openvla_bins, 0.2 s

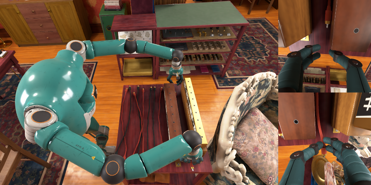R 250 327 781, 23 64 74, 97 -19 -13, 2, tips 0 -12 145, 12 5 147, -12 9 146. L 255 -70 1156, 11 64 76, -99 6 10, 20, tips 0 19 146, 12 -18 146, -12 -18 146. Base. Camera 888, -6 -65 -76

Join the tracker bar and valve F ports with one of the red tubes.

126 114 122 127 151 127 0 128 128 128 128 128 128 128 128 128 128 128 128 128 128 128 40 128 128 128 128 128 128 128 128 128 128 128 128
